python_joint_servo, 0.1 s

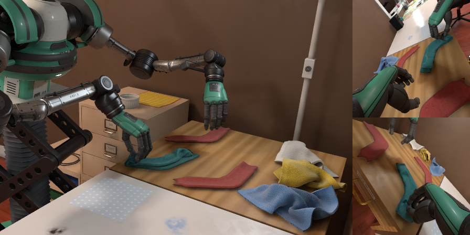R joints 54 52 -73 133 20 -79 71, 412 -95 208, 1 0 -100, 99 13 1, 2, tips 16 43 121, 21 59 124, 4 61 124, -13 59 122, -28 62 109. L joints 59 28 -37 78 74 -81 -48, 586 113 263, 1 0 -100, -25 97 0, 42, tips 15 -18 124, 21 -75 125, 4 -75 126, -13 -76 122, -27 -78 109. Torso joints 200. Base. Camera 748 -1023 670, -22 92 -33, 97 25 7
right.servo_j([0.934, 0.915, -1.280, 2.326, 0.351, -1.385, 1.238])
right.gripper.move(0.002)
right.move_thumb(0.016, 0.043, 0.121)
right.move_index(0.021, 0.059, 0.124)
right.move_middle(0.004, 0.061, 0.124)
right.move_ring(-0.013, 0.059, 0.122)
right.move_little(-0.028, 0.062, 0.109)
left.servo_j([1.026, 0.481, -0.649, 1.363, 1.286, -1.415, -0.831])
left.gripper.move(0.042)
left.move_thumb(0.015, -0.018, 0.124)
left.move_index(0.021, -0.075, 0.125)
left.move_middle(0.004, -0.075, 0.126)
left.move_ring(-0.013, -0.076, 0.122)
left.move_little(-0.027, -0.078, 0.109)
torso.move(0.200)
base.move(0.000, 0.000, 0.000)

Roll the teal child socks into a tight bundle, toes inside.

right.servo_j([0.991, 0.873, -1.256, 2.246, 0.555, -1.423, 1.171])
right.gripper.move(0.000)
right.move_thumb(0.016, 0.048, 0.119)
right.move_index(0.021, 0.056, 0.123)
right.move_middle(0.004, 0.059, 0.124)
right.move_ring(-0.013, 0.058, 0.122)
right.move_little(-0.028, 0.060, 0.109)
left.servo_j([1.025, 0.480, -0.650, 1.359, 1.286, -1.413, -0.834])
left.move_index(0.021, -0.076, 0.125)
torso.move(0.201)
